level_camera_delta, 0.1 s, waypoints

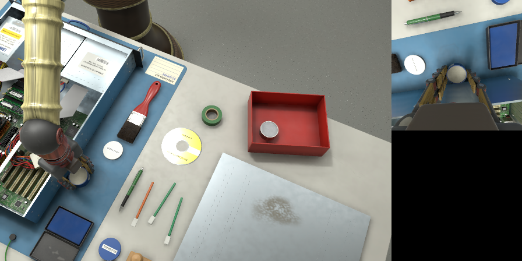R -301 1003 311, 1 100 0, -54 1 -84, 52. Camera 1032, 2 91 41, 100 -2 0

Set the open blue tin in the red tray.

R500474500500500500497
